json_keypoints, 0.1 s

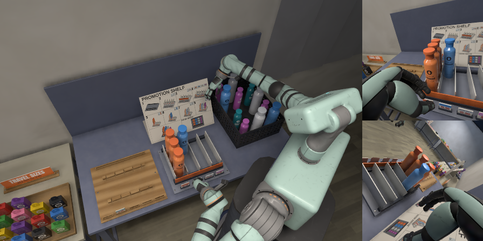R 529 -339 268, 0 1 -100, 30 95 1, 55, tips 13 6 105, 20 73 106, 6 73 105. L 290 107 226, 8 -57 -82, -99 -16 1, 13, tips 13 -27 104, 20 -52 106, 6 -52 105. Base. Camera 48 576 1348, 38 -49 -79, -80 -60 -1
{"right": {"points": [528.8, -339.8, 387.9, 518.0, -374.4, 267.6, 540.1, -303.2, 268.2], "thumb": [13.0, 5.8, 105.0], "index": [20.0, 72.9, 105.7], "middle": [5.7, 73.0, 105.2]}, "left": {"points": [280.2, 175.5, 323.5, 274.2, 104.3, 225.8, 306.4, 109.4, 225.5], "thumb": [12.7, -27.0, 104.5], "index": [19.9, -52.0, 105.6], "middle": [5.6, -52.2, 105.1]}, "base": [0.0, 0.0, 0.000]}

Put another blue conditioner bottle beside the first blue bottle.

{"right": {"points": [524.3, -398.9, 387.2, 510.4, -433.3, 267.2, 537.3, -364.1, 267.2], "thumb": [13.1, 6.1, 105.0], "index": [19.9, 73.4, 105.7], "middle": [5.6, 73.2, 105.3]}, "left": {"points": [280.1, 175.3, 323.5, 274.3, 104.1, 225.8, 306.3, 109.2, 225.5], "thumb": [12.8, -26.8, 104.5], "index": [19.9, -52.1, 105.5], "middle": [5.6, -52.3, 105.1]}, "base": [0.0, -0.1, 0.000]}
